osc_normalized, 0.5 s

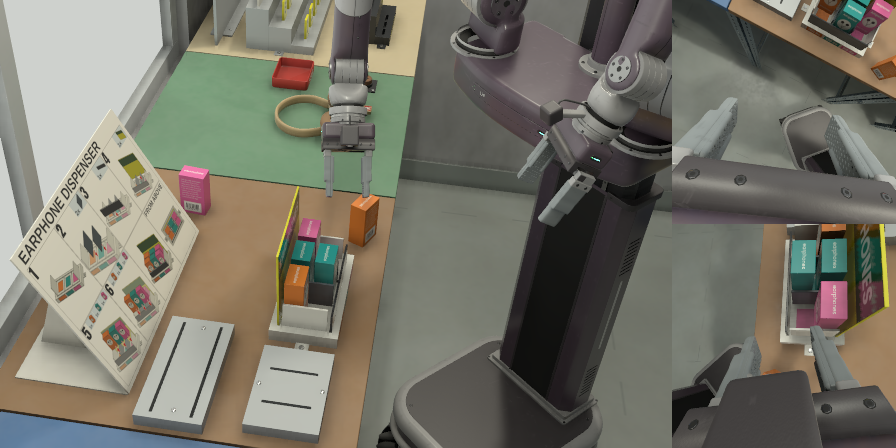R 403 -155 976, 37 54 -76, 83 -55 1, 56. L 328 204 1164, 38 -21 -90, -48 -88 0, 94. Base. Camera 1243 855 1958, -49 -60 -63, -80 60 5

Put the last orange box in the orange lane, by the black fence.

[-0.115, -0.159, -0.001, -0.014, 0.012, 0.571, -0.18, 0.000, 0.000, 0.000, 0.000, 0.000, 0.000, -1.00, 0.000, 0.000, 0.000]
